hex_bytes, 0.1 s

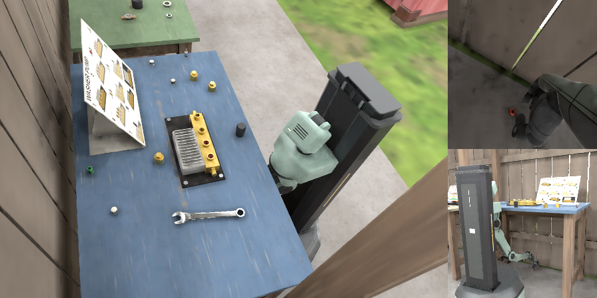R -292 1776 583, -5 100 -1, -99 -5 -9, 14, tips 22 33 129, 23 80 130, 8 53 90, -14 49 80. Base. Camera 1817, 9 80 60, 99 -11 0

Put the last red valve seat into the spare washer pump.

81C80F849800800800DFE800800800800800800800800800800800800800800800
